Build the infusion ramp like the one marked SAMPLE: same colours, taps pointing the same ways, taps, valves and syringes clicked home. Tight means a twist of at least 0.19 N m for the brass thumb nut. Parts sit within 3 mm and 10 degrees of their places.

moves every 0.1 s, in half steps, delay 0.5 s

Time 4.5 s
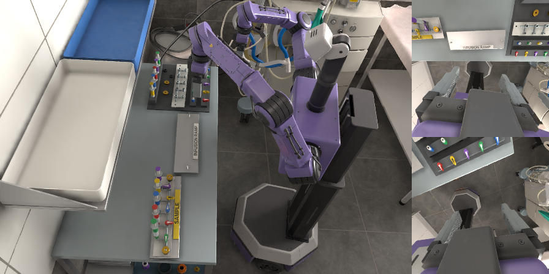C552 R553738560500600500521500598094e622716595 L507714479500600500521500598094e562678419

hold
R500496500 L500496500
R500484500e500484500 L500484500e500484500
R500466500e500466500 L500466500e500466500
R500448500e500450500 L502448499e500450500
R502436499e500442497 L502436499e501448504
R502440499e500444497 L502440499e501450504
R500448500e500448500 L500448500e500452503
R500452500e500452500 L500452500e500452500
R500452500e500452500 L498452501e500452500
R502450499e500452500 L500450500e500450500
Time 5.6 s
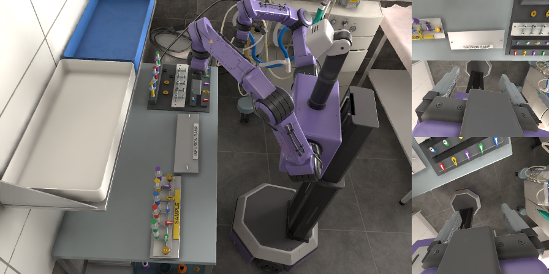C552 R553733560500600500521500598094e622711595 L507708479500600500521500598094e562674419

R502452499e500452500 L500454500e499450498
R500460500e500456503 L502460499e500448494
R500476500e500470503 L500476500e500462494
hold
hold
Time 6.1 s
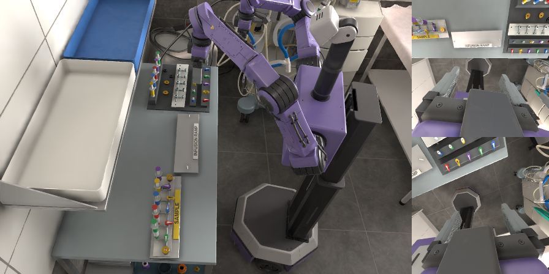C552 R553720560500600500521500598094e622699594 L507696479500600500521500598094e562663419

hold
hold
hold
B500500502
B500500514
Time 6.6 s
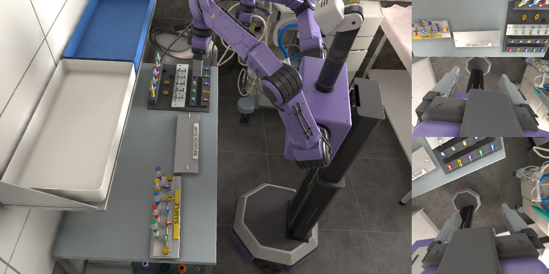C552 R553713560500600500521500598094e622691595 L507689479500600500521500598094e562653419

B500500532
R497500497 L499500496 B500500551
L498500491 B500500560
R496498493 B500500559
R499498496 B500500548
B500500529
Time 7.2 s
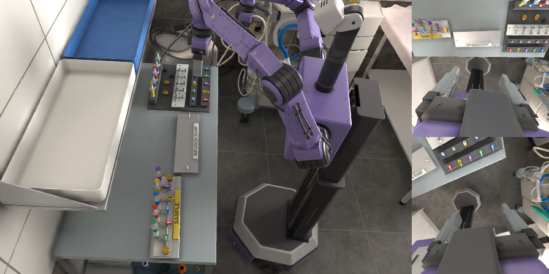C552 R552713559500600500520500598094e621691595 L507689478500600500520500598094e562653418

hold
R504500507 L502498509
hold
L498500501
hold
